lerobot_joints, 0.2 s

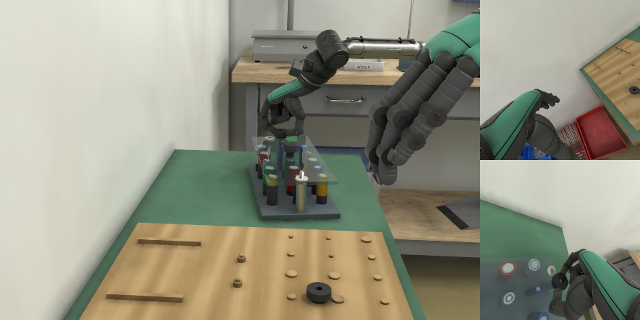R joints 123 88 -106 108 59 -74 61, 525 -481 897, 0 -1 -100, 80 -60 0, 16, tips 17 26 107, 17 68 109, 6 45 63, -10 43 56, -22 42 51. L joints 108 79 -52 122 88 -99 41, 441 294 1094, 0 1 -100, -100 1 0, 96, tips 15 12 123, 21 -106 124, 4 -106 125, -13 -107 122, -28 -104 102. Torso joints 161. Base. Camera 603 702 1227, 1 -95 -31, -100 -1 1
{"right_j1.pos": 123.0, "right_j2.pos": 88.1, "right_j3.pos": -106.2, "right_j4.pos": 108.3, "right_j5.pos": 59.3, "right_j6.pos": -73.9, "right_j7.pos": 61.0, "right_grip.pos": 16, "right_thumb_x.pos": 17.2, "right_thumb_y.pos": 25.5, "right_thumb_z.pos": 106.8, "right_index_x.pos": 17.4, "right_index_y.pos": 67.7, "right_index_z.pos": 108.5, "right_middle_x.pos": 6.4, "right_middle_y.pos": 44.8, "right_middle_z.pos": 62.7, "right_ring_x.pos": -10.3, "right_ring_y.pos": 42.8, "right_ring_z.pos": 55.9, "right_little_x.pos": -22.2, "right_little_y.pos": 41.7, "right_little_z.pos": 50.7, "left_j1.pos": 108.1, "left_j2.pos": 78.6, "left_j3.pos": -52.0, "left_j4.pos": 122.4, "left_j5.pos": 88.2, "left_j6.pos": -98.5, "left_j7.pos": 41.1, "left_grip.pos": 100, "left_thumb_x.pos": 15.1, "left_thumb_y.pos": 12.0, "left_thumb_z.pos": 123.1, "left_index_x.pos": 21.1, "left_index_y.pos": -105.7, "left_index_z.pos": 124.2, "left_middle_x.pos": 4.0, "left_middle_y.pos": -106.2, "left_middle_z.pos": 125.3, "left_ring_x.pos": -12.5, "left_ring_y.pos": -106.9, "left_ring_z.pos": 121.5, "left_little_x.pos": -28.1, "left_little_y.pos": -104.4, "left_little_z.pos": 102.2, "t1.pos": 161.3, "forward.pos": 0.0, "left.pos": 0.0, "turn_left.pos": 0.0}

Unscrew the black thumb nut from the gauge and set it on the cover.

{"right_j1.pos": 123.1, "right_j2.pos": 88.2, "right_j3.pos": -106.1, "right_j4.pos": 108.4, "right_j5.pos": 59.3, "right_j6.pos": -74.0, "right_j7.pos": 61.0, "right_grip.pos": 19, "right_thumb_x.pos": 16.4, "right_thumb_y.pos": 24.3, "right_thumb_z.pos": 106.7, "right_index_x.pos": 16.7, "right_index_y.pos": 69.3, "right_index_z.pos": 108.5, "right_middle_x.pos": 6.4, "right_middle_y.pos": 44.8, "right_middle_z.pos": 62.7, "right_ring_x.pos": -10.2, "right_ring_y.pos": 42.1, "right_ring_z.pos": 56.0, "right_little_x.pos": -21.7, "right_little_y.pos": 41.7, "right_little_z.pos": 51.0, "left_j1.pos": 108.1, "left_j2.pos": 78.7, "left_j3.pos": -52.1, "left_j4.pos": 122.5, "left_j5.pos": 88.2, "left_j6.pos": -98.5, "left_j7.pos": 41.1, "left_grip.pos": 100, "left_thumb_x.pos": 15.1, "left_thumb_y.pos": 12.0, "left_thumb_z.pos": 123.1, "left_index_x.pos": 21.1, "left_index_y.pos": -105.7, "left_index_z.pos": 124.2, "left_middle_x.pos": 4.0, "left_middle_y.pos": -106.2, "left_middle_z.pos": 125.3, "left_ring_x.pos": -12.5, "left_ring_y.pos": -106.9, "left_ring_z.pos": 121.5, "left_little_x.pos": -28.1, "left_little_y.pos": -104.4, "left_little_z.pos": 102.2, "t1.pos": 161.3, "forward.pos": 0.0, "left.pos": 0.0, "turn_left.pos": 0.0}
